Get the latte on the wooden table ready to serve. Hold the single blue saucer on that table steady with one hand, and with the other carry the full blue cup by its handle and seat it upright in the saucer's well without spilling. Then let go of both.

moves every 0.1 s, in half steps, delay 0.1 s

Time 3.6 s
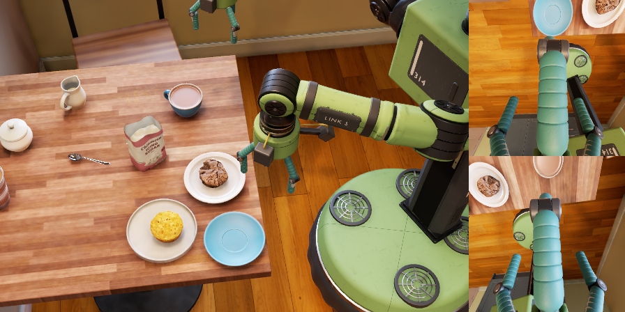C554 R498764538500600500446500584102e548710587 L526760433500600500446500584102e594716424

hold
R500504500 L500504500
R500514500e500514500 L500514500e500514500
R500528500e500528500 L500528500e500528500
R500544500e500544500 L500544500e500544500
R500556500e498552501 L500556500e501552497
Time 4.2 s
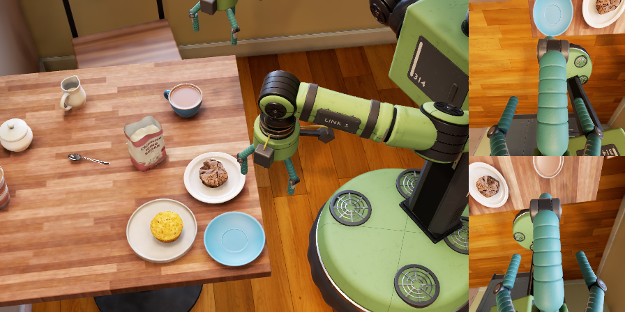C554 R498767538500600500446500584102e548714587 L526763433500600500446500584102e594720424

R500564500e499558503 L500564500e500556496
R500562500e499556503 L500560500e500556496
R500554500e500552500 L500554500e499552498
R500550500e500550500 L500550500e500550500
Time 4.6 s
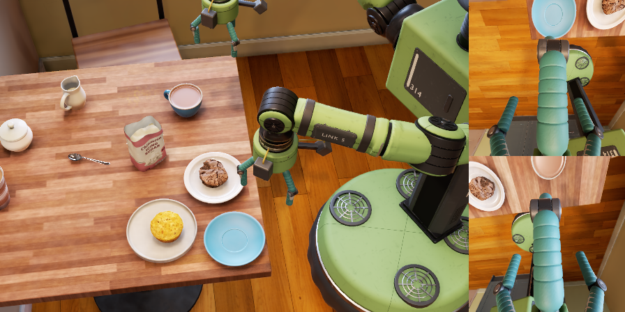C554 R498777538500600500446500584102e548722587 L526773434500600500446500584102e594727423

R500550500e500550500 L500550500e500550500
R500546500e500548500 L500548500e500548500
R500546500e500548500 L500546500e500548500
R500546500e500548500 L500546500e501548502
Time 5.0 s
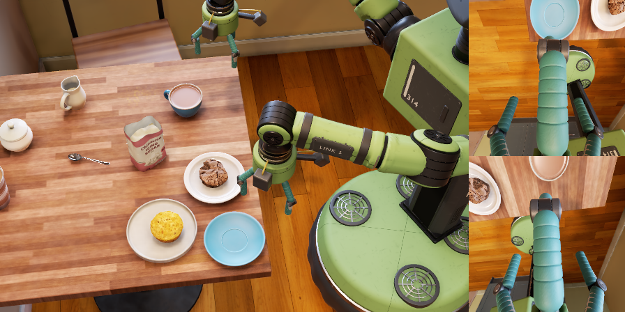C554 R498787538500600500446500584102e548733587 L526782434500600500446500584102e594738423

R500548500e500550500 L500548500e500550500
R500548500e500548500 L500548500e501548502
R500548500e500548500 L500550500e500550500
R500548500e500548500 L500546500e501548502
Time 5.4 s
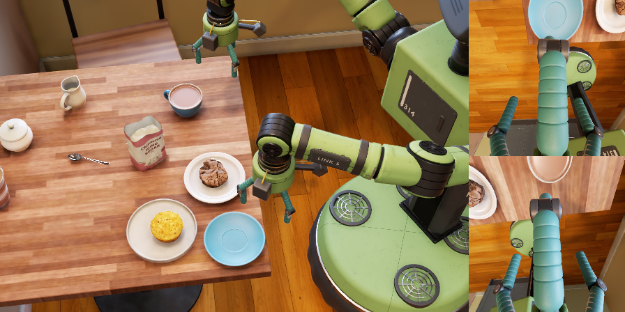C554 R498794538500600500446500584102e548739587 L526790434500600500446500584102e594745423

R500538500e501546497 L500538500e500546504
R500526500e501534497 L500526500e499534507
hold
L500502500
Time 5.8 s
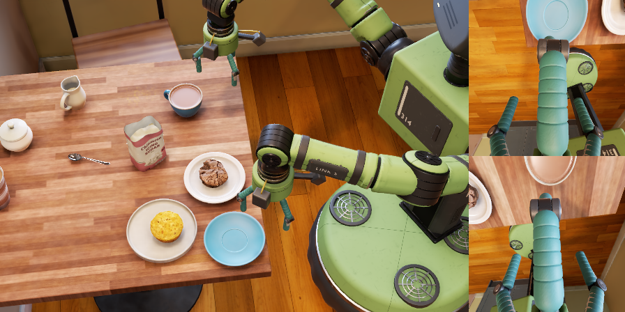C554 R498802538500600500446500584102e548748587 L526797434500600500446500584102e594753424

hold
hold
hold
R489502500496500502500 L503504497500504504500
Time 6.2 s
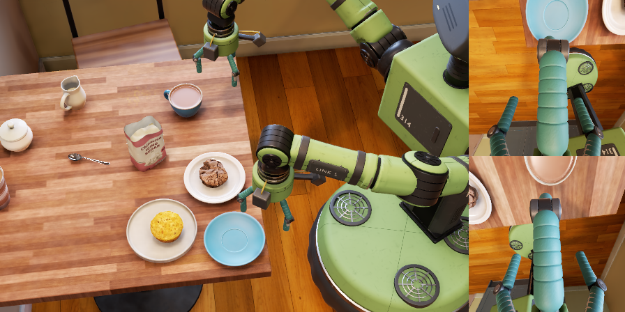C554 R498802538500600500446500584102e548748587 L526797434500600500446500584102e594753424

R477504501493498503475 L509508492502508510482
R452506501487498505500 L519516483504514520500
R433510500480496509460 L526526480505520528463
R406514499473496514468 L530538479506524534500
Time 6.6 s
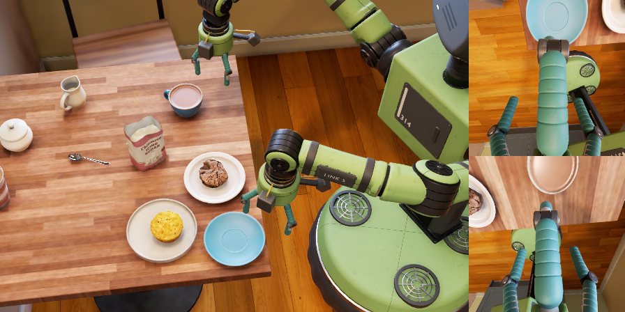C554 R493802538498600495445503583070e547749587 L528799432493600501450495587102e598752418

R392520500468494516465 L530546479507526536460
R381528501466494517500 L527556482509526535500
R381536501464494517460 L522564484508526534460
R384546499462494518500 L512574488508526534460e563548434
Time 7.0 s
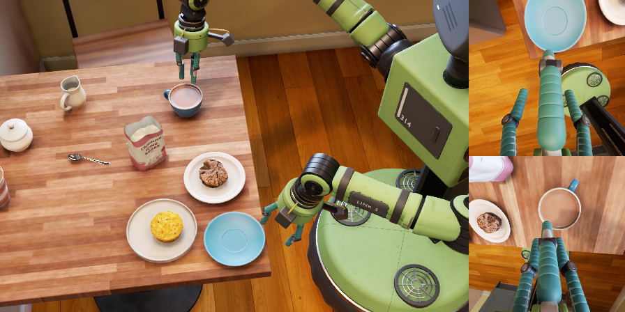C554 R471807538490596473441516579015e540756583 L533809428469595509469481593053e615757396

R393552500462494518500 L503578492506526534476
R413560500464494517500 L491582499505526533500
R435562499468494516500 L481578506506522530500
R462554499475496513500 L478564509505516522500
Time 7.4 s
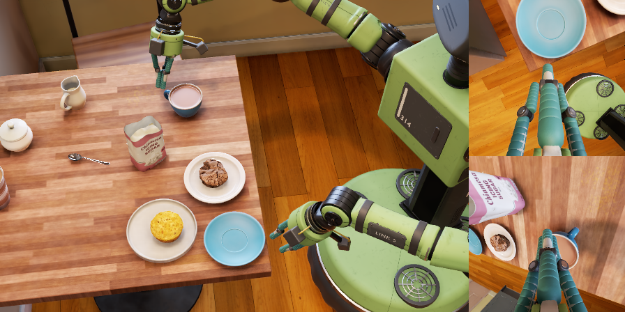C554 R455817538482586453436526572002e534766579 L532823427453586518489474596029e623767388

R480538500484498509500 L482542508504510514500
R494520501 L489520505
L496508502
hold
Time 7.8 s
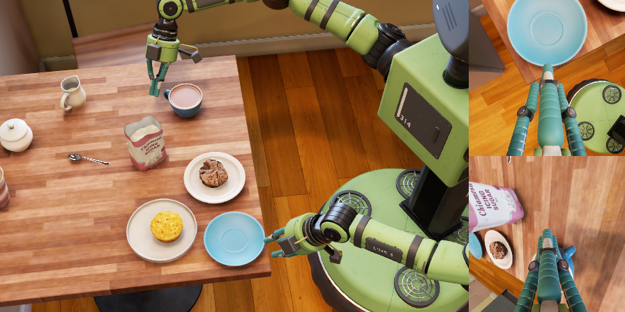C554 R453822538480582447434529570002e533770580 L530828428449583521494472596029e622771387

hold
R504508498
R506518498
R506536499
R507548501
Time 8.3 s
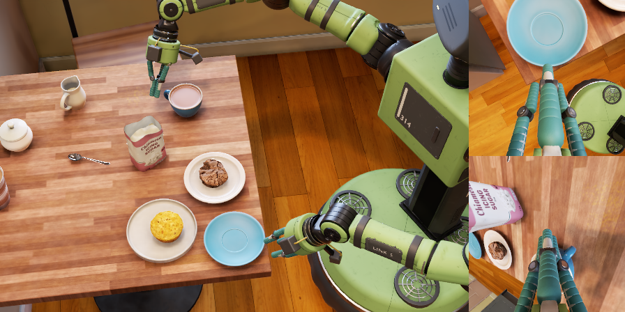C554 R453823538479582447434529570002e534770580 L530829428449583521494472596029e622771387

R508546509
R510534518
R512516534
R516506548
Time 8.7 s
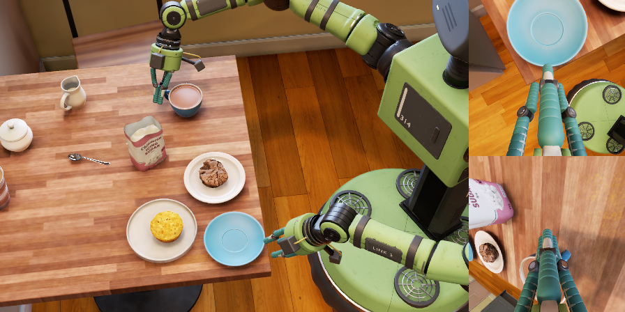C554 R455831539480582447434529570002e534773583 L530829428449583521494472596029e622771387

R522500558
R529502564500500500500
R537502561
R545502555
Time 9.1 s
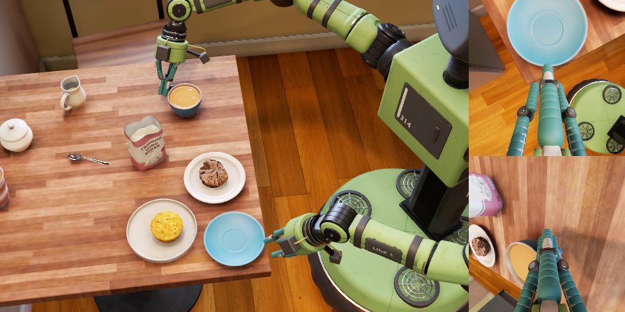C554 R459831550479582447434528570002e540776592 L530828428449583521494472596029e622771387

R554502546
R559504538
R566502527
R566500518
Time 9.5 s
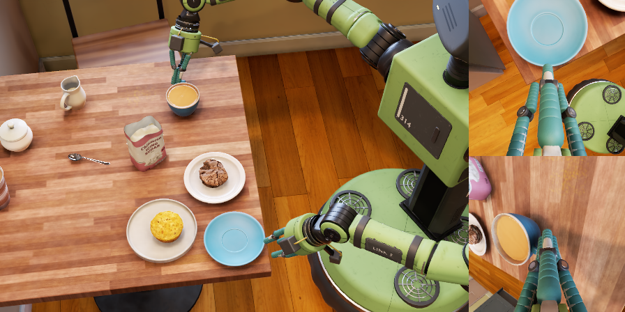C554 R467832557479582447434528570002e548781600 L530828428449583521494472596029e622771387

R560498509
R548494506
R534482507
R523472512
